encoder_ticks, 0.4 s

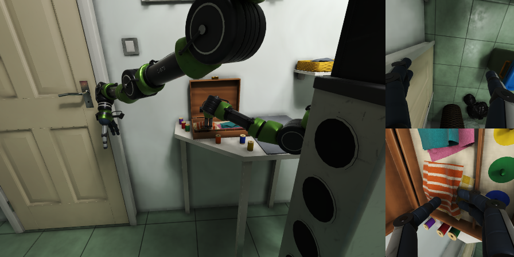R joints -47 28 78 -57 -57 -121, 637 186 831, 55 1 -84, -84 1 -55, 29, tips 0 -24 146, 12 23 147, -12 23 147. L joints 42 64 21 -28 -115 -47, 530 683 818, 0 0 -100, -100 0 0, 126, tips 0 75 145, 12 -74 147, -12 -74 147. Torso joints 494. Base. Camera -313 316 1200, 92 -5 -39, -7 -100 -4
1509,2368,2934,1395,1397,666,29,0,-24,146,12,23,147,-12,23,147,2521,2780,2292,1729,739,1514,126,0,75,145,12,-74,147,-12,-74,147,494,0,0,2048

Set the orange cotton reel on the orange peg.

1528,2410,2981,1546,1281,526,30,0,-24,146,12,23,147,-12,23,147,2521,2780,2291,1729,740,1515,126,0,75,145,12,-74,147,-12,-74,147,494,0,0,2048
